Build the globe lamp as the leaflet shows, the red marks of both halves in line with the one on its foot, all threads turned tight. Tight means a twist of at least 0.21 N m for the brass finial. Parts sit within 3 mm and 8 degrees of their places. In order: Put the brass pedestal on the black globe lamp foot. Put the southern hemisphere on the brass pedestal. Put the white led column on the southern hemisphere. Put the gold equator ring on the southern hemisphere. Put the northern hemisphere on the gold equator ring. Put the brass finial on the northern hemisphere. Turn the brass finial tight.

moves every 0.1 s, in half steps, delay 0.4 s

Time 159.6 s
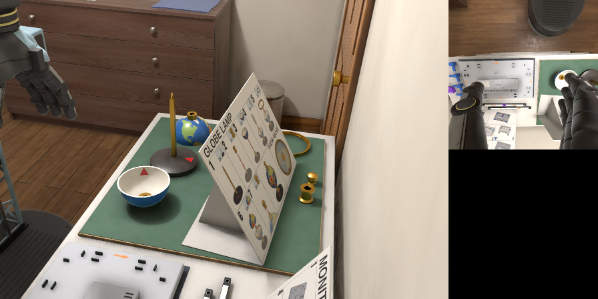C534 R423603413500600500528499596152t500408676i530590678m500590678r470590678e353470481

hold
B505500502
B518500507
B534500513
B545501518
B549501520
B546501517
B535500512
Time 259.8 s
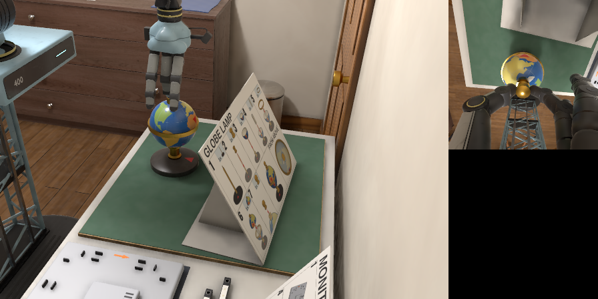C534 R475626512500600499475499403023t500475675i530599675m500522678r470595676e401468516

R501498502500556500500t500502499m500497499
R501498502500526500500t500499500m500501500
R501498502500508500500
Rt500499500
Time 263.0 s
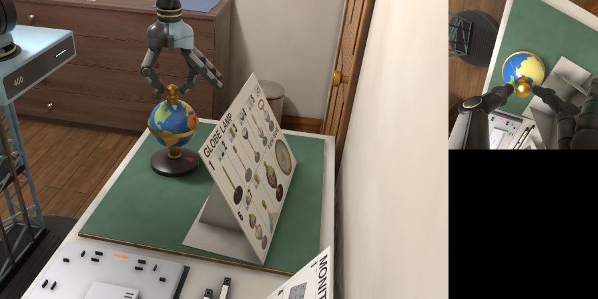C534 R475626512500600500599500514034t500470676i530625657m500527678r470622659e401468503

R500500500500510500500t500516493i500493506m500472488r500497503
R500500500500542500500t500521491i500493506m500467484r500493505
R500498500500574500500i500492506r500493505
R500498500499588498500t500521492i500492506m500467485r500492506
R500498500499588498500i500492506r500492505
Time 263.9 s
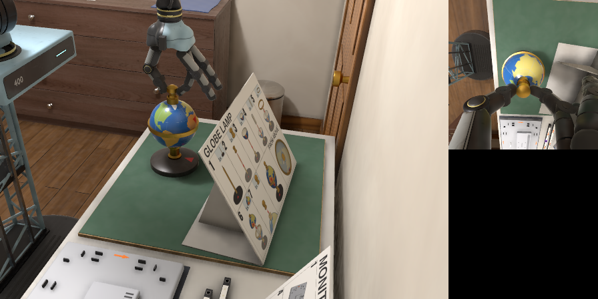C534 R475626512500600500595500470022t500476675i530615665m500522678r470613667e401468506

R500498500499562498500r500497501
R500496500499548498500i500494503r500497501
R500496500500540500500i500494503r500497501
R500498500500540500500r500496502
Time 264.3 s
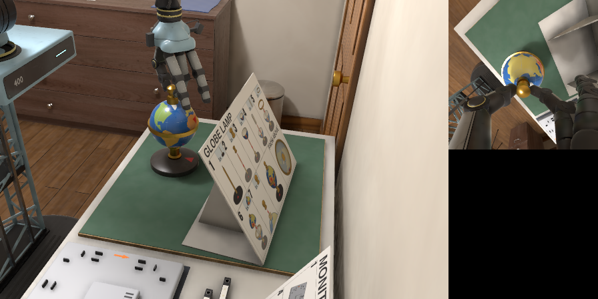C534 R475626512500600500557500418022t500476675i530605671m500522678r470604672e401468511

R500498500500540500500r500496502
R500496500500540500500
R500496500498540501500
R500496500498540501500
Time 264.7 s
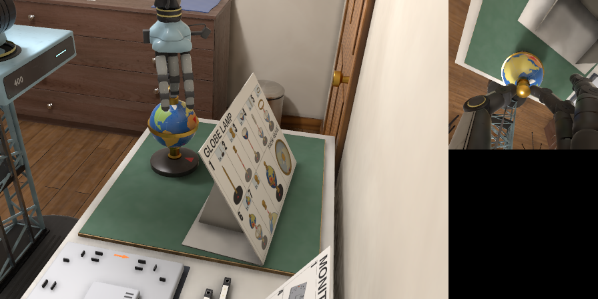C534 R475626512500600500521500402022t500476675i530598675m500522678r470599675e401467514

R500498500499540498500
R499498498499540498500
R499496498500540500500e498500501
R500496500500538500500
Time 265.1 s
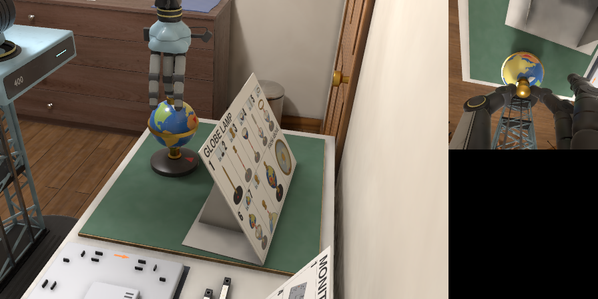C534 R475626512500600499491499400022t500476675i530595676m500522678r470595676e401467516

R500498500500532500500
R500498500500528500500
R500496500500526500500
R499496498500524500500
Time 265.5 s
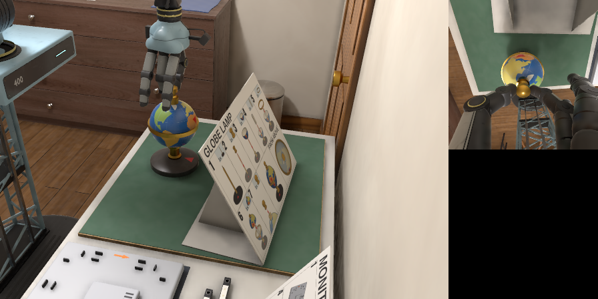C534 R475626512500600499462499407022t500476675i530595676m500522678r470595676e402467518

R500498500500518500500
R500498500500514500500
R499496498500510500500
R499496498500510500500
